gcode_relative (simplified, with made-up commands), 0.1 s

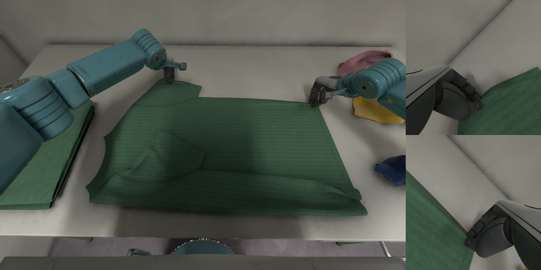R 593 -371 816, 0 0 -100, 100 -1 0, 0, tips 14 41 122, 17 56 125, 4 55 124. L 704 121 816, 0 0 -100, -100 2 0, 0, tips 15 -44 122, 21 -56 125, 4 -54 124. Base. Head 0 57. Camera 160 0 1292, 54 0 -84, 0 -100 0

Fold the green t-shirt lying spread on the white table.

G4 P0
